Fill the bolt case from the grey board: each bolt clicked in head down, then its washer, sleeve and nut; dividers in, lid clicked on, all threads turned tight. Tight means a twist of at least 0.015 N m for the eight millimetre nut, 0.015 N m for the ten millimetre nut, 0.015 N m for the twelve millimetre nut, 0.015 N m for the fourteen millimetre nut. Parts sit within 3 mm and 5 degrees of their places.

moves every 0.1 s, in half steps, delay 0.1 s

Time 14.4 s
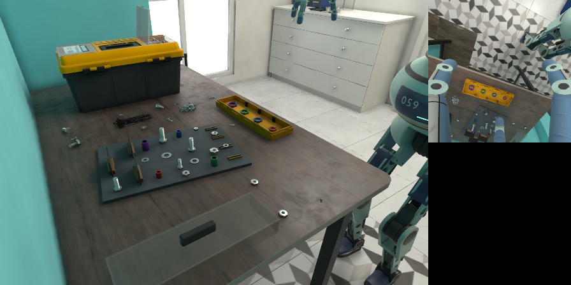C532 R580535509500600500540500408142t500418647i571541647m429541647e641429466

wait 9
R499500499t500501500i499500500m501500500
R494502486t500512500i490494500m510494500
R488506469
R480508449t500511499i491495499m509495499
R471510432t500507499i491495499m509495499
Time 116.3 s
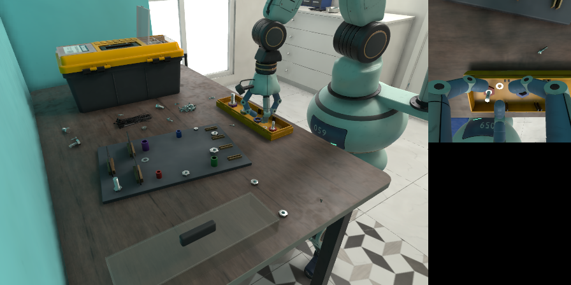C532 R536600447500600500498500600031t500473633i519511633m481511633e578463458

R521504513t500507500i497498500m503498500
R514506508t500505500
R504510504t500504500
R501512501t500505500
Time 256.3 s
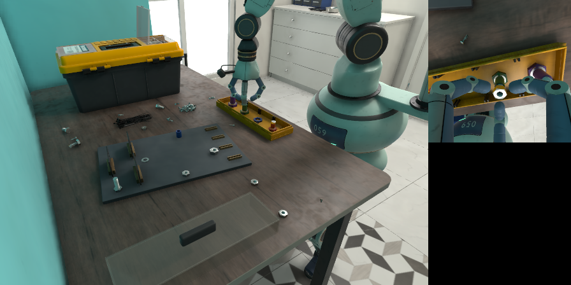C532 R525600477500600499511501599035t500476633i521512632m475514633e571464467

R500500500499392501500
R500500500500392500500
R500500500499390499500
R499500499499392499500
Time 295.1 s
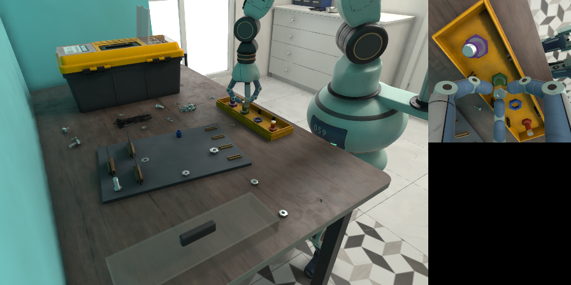C532 R525602477501600499589499454025t500479632i518511633m482510633e569465467

R500500500501502501500t500505501i495497500m505498500
R500500500501504501500
R500500500500504500500m505497500
R500500500500512500500t500500499i499499499m501499499
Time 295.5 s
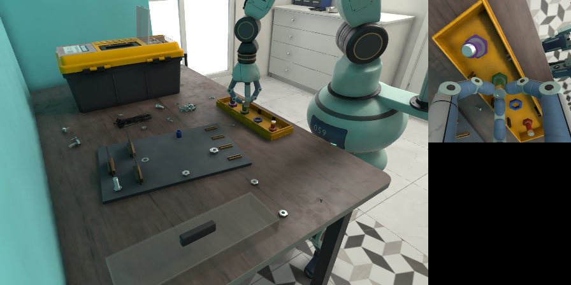C532 R525602477500600500588499452019t500483633i515509634m485509633e570465467

R500502500501550499500t500501498i496498497m503498498
R500502500501588499500t500504497i493496495m506497496
R500500500501608499500t500504498i494497496
R500498500500612500500t500504498i494496496m505497496
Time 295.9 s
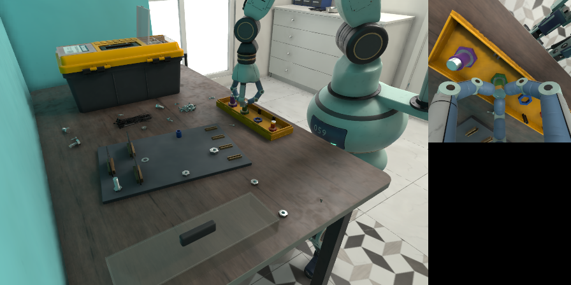C532 R525602477501600500549499413016t500484632i514508633m486508632e569466467

R500500500503610500500i493496496m506497496
R500500500503612500500t500504497i493497495m506496496
R500500500501610499500t500502498i494499497m503497497
R500500500500606500500t500503498m502495498
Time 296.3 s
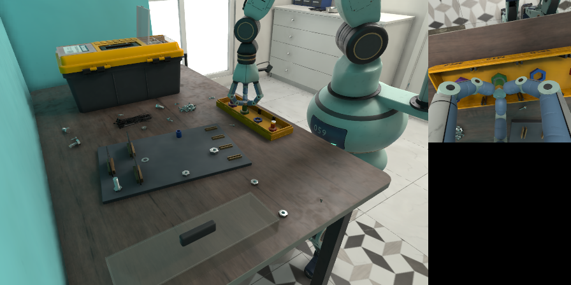C532 R525602477501600500469500405017t500483632i515506632m488511632e569466467

R499500501500580500500m502493497
R501500501500552500500t500504498m503495497
R500500500501540499500t500503499m503497498
R500500500501536499500t500502499i496500498
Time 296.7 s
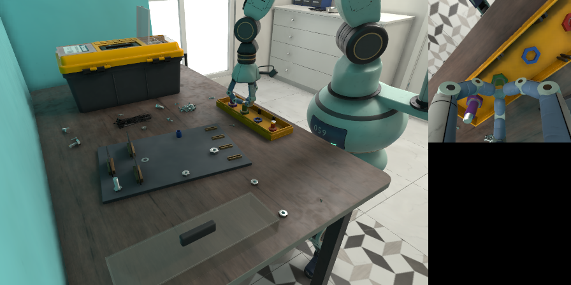C532 R525602477501600499431500428015t500484632i514506632m487508632e569466467

R500500500500500500500t500503498i494500497m503495497
hold
hold
hold
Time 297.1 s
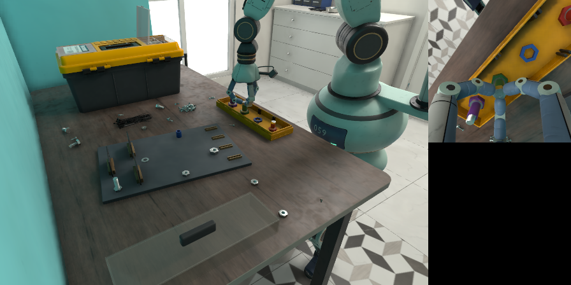C532 R525602477501600499429501430016t500484632i514507632m487508632e569466467

hold
Ri495500498
Rt500501499i497500499m501497499
Rt500499500i501500500m499500500
Rt500498500i502501500m498501500
Rt500496500i504502500m496502500
Rt500494500i505504500m494503500
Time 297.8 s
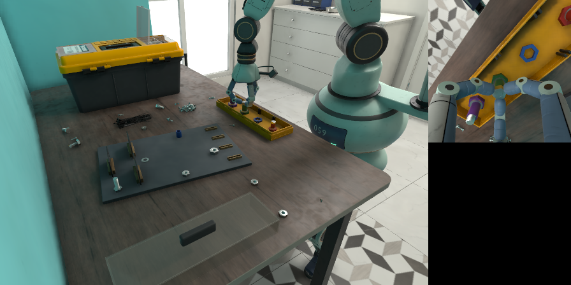C532 R525602477501600499428501430020t500482632i516507632m485509632e569466467

hold
hold
hold
R499490499t500500501
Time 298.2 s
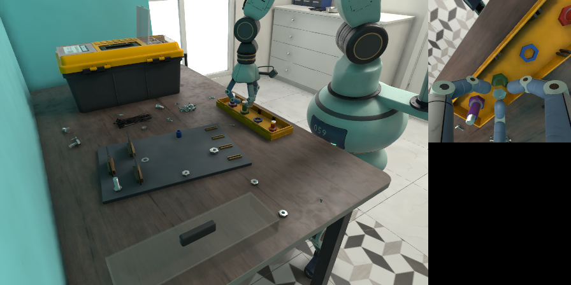C532 R525602477501600499428501430030t500477632i520511632m480512632e569466467

R499474496
R491464477500506500500i500501500
R478460451500514500500
R468470427500520500500
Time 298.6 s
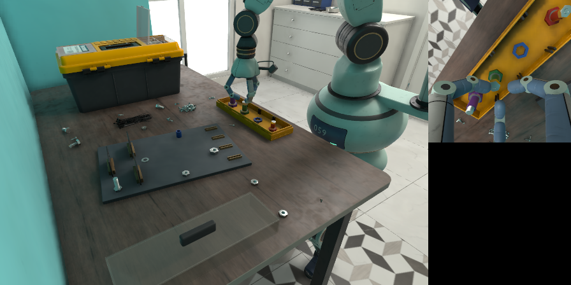C532 R523595472501600500425501434030t500477633i520511632m480512632e574463465

R462484410500524500500
R458494403500528500500
R460498401499530501500
R460500404499530501500
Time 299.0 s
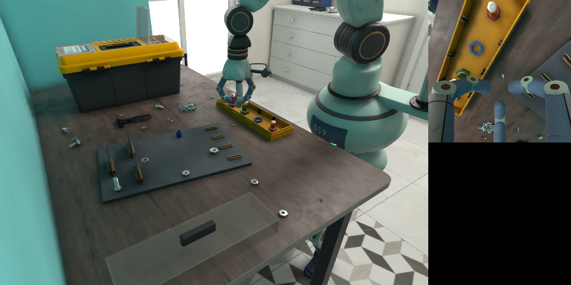C532 R514593451501600500413501450030t500477633i520512632m480512632e571466460

R458500403499530501500
R458502403499528501500
R460502401499528501500
R461506406500528500500
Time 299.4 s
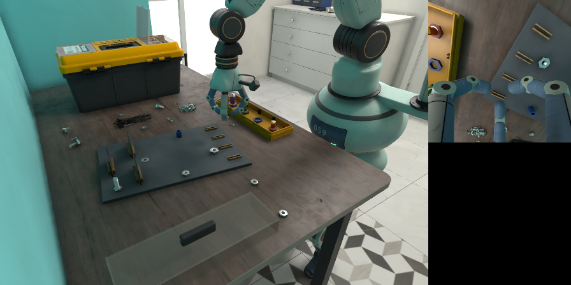C532 R506593433501600500405501468030t500477633i520512632m480512632e566469454

R464512414500526500500
R471520430499522501500
R478528448499518501500
R486530469499514501500
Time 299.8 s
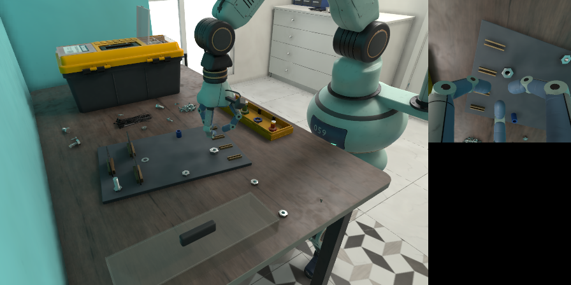C532 R499596415501600501401501486030t500477633i520512632m480512632e559477446

R493528485499510501500
R499520496
hold
hold
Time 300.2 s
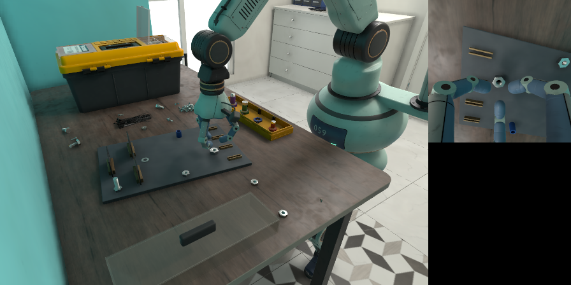C532 R497601412500600500400500492030t500477633i520512632m480512632e555481442

R501502501
R501512501
R501522501
R500528500
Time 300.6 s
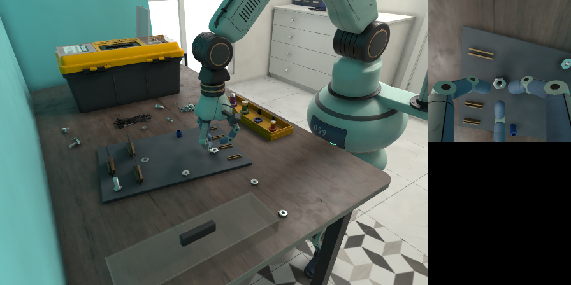C532 R498603412500600500400500492030t500477633i520512632m480512632e555482442

R500532500
R500526500
R500518500
R500510500
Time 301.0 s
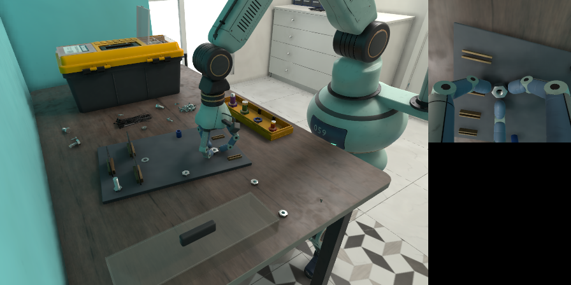C532 R498609412500600500400500492030t500477633i520512632m480512632e552485441

hold
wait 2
Rt500505500i496498501m504497501
hold
Rt500505500i496498500
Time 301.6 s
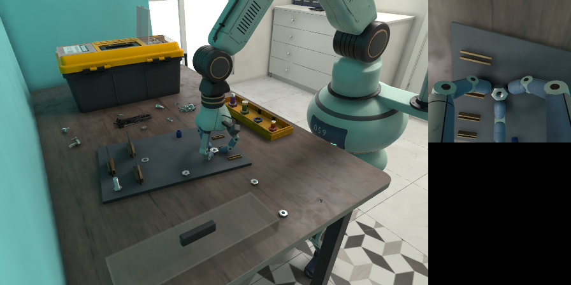C532 R498609412500600500400500492027t500479633i519511633m481511633e552485441

Rt500504500i495497500m505497500
Rt500504500i495497500m505497500
Rt500499499i499499499m501499499
Rt500501498i497498497m503498497
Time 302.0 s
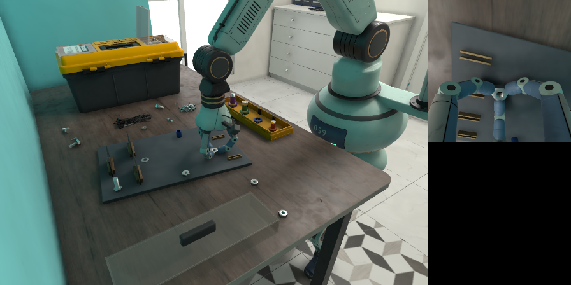C532 R498609412500600500400500492019t500483633i515509634m485509634e552485441

Rt500503497i495497495m506497495
hold
Rm505498497
hold
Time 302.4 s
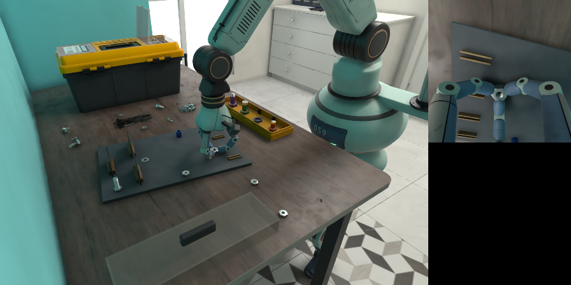C532 R498609412500600500400500492018t500483632i515508632m485508632e552485441

hold
R500486500i496498498
R500470500
R500448503500494500500
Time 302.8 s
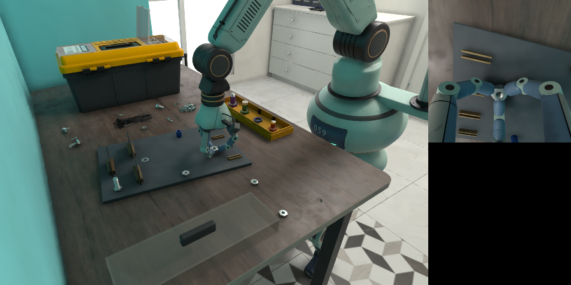C532 R497606412500600500400500492018t500483632i515508632m485508632e553484441

R502436510500484500500
R509442534500474500500
R513456561500466500500
R518472576500462497500
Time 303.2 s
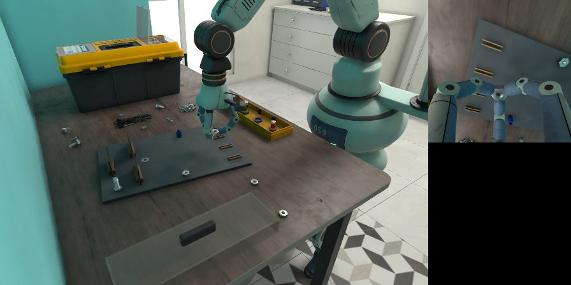C532 R499594420499600500404499474018t500483632i515508632m485508632e560476447

R518486582500460497500
R516496583501460499500
R518500582501462499500
R519500583501462499500
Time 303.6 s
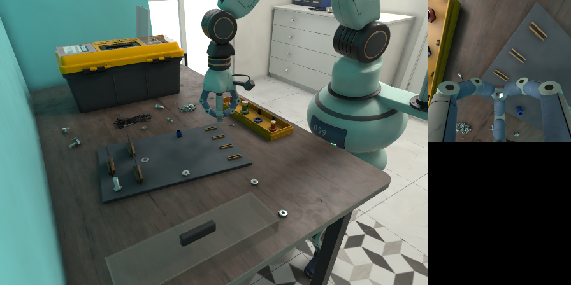C532 R503592437501600500415500447018t500483632i515508632m485508632e564471455

R518500585500462500500
R516500583500462500500
R519500583501460499500
R518500582501460499500
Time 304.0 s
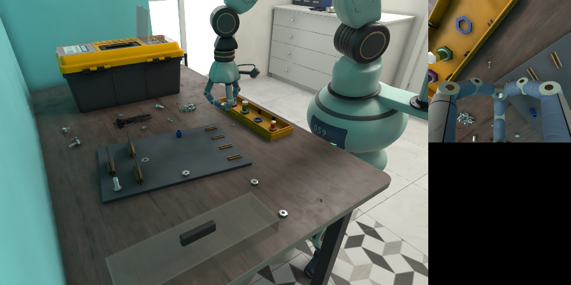C532 R507593456501600499434500425018t500483632i515508632m485508632e567468461

R518498582503462500500
R519500583501462499500
R519500583501462499500
R516502583500462500500
